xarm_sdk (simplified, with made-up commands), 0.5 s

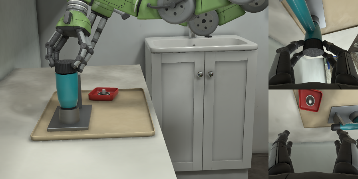R 580 -232 204, 44 -2 -90, 3 100 0, 126, tips 18 -75 147, 18 74 146, -18 74 147, -18 -74 146. L 628 13 173, 18 47 -86, -93 37 1, 48, tips 18 32 147, 18 -32 147, -18 -33 147, -18 33 147. Base. Camera 492 1083 384, -4 -96 -26, -100 5 -2
right.set_servo_cartesian([580.3, -231.8, 204.1, -179.9, 26.0, 178.1])
right.set_gripper_position(850)
right.move_thumb(18.4, -74.6, 146.6)
right.move_index(18.4, 73.9, 146.5)
right.move_middle(-18.4, 74.3, 146.5)
right.move_ring(-18.4, -74.4, 146.5)
left.set_servo_cartesian([627.6, 13.1, 172.7, 179.6, 30.3, -112.0])
left.set_gripper_position(326)
left.move_thumb(18.4, 32.1, 147.2)
left.move_index(18.4, -32.2, 146.9)
left.move_middle(-18.4, -32.9, 146.9)
left.move_ring(-18.4, 32.8, 146.7)
base.move(0.0, 0.0, 0.0)

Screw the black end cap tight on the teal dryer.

right.set_servo_cartesian([579.7, -231.6, 204.2, -179.9, 26.0, 178.2])
right.move_thumb(18.4, -73.7, 146.4)
right.move_index(18.4, 73.8, 146.5)
right.move_middle(-18.4, 74.2, 147.0)
right.move_ring(-18.4, -73.5, 146.1)
left.set_servo_cartesian([627.4, 13.5, 173.1, 180.0, 30.1, -112.4])
left.set_gripper_position(190)
left.move_thumb(18.4, 2.6, 135.8)
left.move_index(18.4, 8.6, 129.6)
left.move_middle(-18.4, 8.0, 129.6)
left.move_ring(-18.4, -7.9, 129.4)
base.move(0.1, 0.0, 0.0)
